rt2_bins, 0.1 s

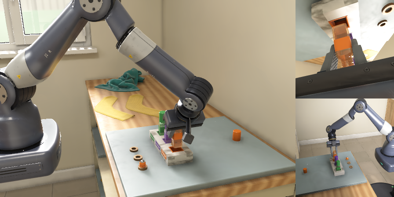R 540 -88 111, 1 64 -77, -100 0 -1, 30. Base. Camera 239 -863 497, 25 92 -31, 96 -27 -2

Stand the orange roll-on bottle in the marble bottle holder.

0 128 128 128 127 128 129 255 128 128 128
